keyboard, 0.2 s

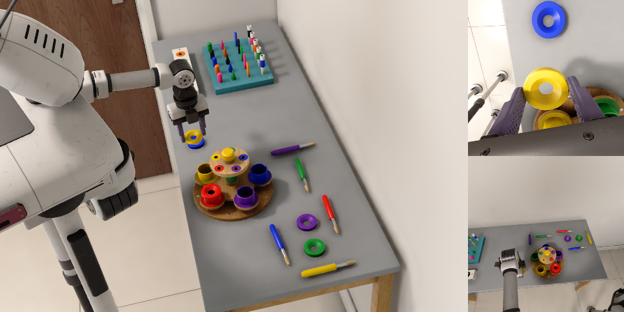R -242 1227 1469, 0 100 1, 92 -1 38, 55. Base. Camera 1334, -6 67 74, 100 10 0

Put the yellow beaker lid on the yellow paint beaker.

> d2 r4 s40 q14 x9
